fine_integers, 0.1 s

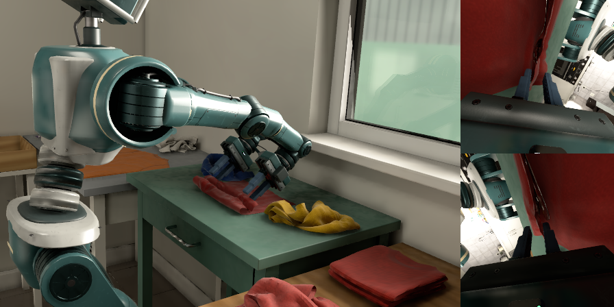R 445 -74 860, -80 0 -60, 60 0 -80, 22. L 453 118 864, -80 -1 -60, -60 -1 80, 23. Base. Camera -340 -1106 1291, 55 80 -24, 83 -56 4
44452,-7405,85986,-16656,-16641,8393,2211,45279,11848,86450,16761,-16501,-8253,2285,0,0,0

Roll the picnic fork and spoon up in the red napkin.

45715,-7524,88043,-17492,-17497,7436,3411,46298,11617,88455,17622,-17350,-7341,3222,1,-1,0
